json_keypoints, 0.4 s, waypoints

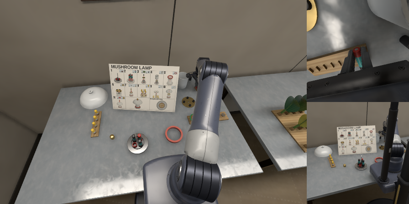R 660 -270 25, 2 -11 -99, 97 24 -1, 17. Base. Head -7 53. Camera 16 144 750, 60 -7 -80, -12 -99 0
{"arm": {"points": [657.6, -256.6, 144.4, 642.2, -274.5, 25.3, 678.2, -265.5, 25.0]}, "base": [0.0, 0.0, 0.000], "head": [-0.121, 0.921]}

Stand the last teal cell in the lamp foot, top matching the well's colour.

{"arm": {"points": [657.4, -256.5, 156.4, 650.3, -272.5, 37.2, 669.7, -267.7, 37.1]}, "base": [0.1, -0.1, 0.000]}
